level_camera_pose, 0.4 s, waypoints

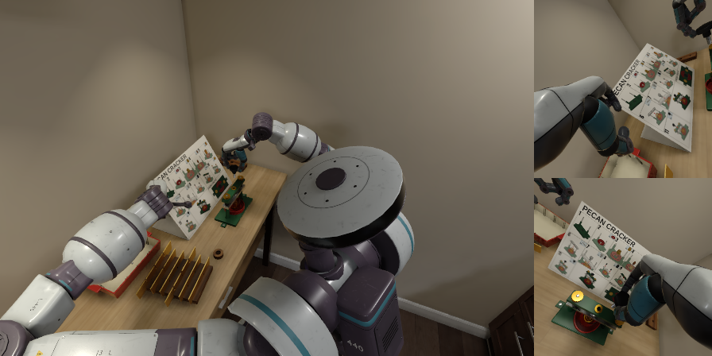R -102 767 1019, 1 100 2, -93 0 36, 19, tips 22 32 153, 23 86 154, 9 56 78. L -357 778 778, -19 94 27, 32 32 -89, 23, tips 24 -28 133, 25 -89 136, 9 -54 93. Base. Camera 1011, 4 63 78, 100 -6 0
R474692505501600502407500536019t500500500i500500500m500500500 L411694444481594527532532411023t500500500i500500500m500500500 B500500500

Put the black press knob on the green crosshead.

R474700499501600501407500536004t502513497i502487497 L411694445480594527532532411023i500499500
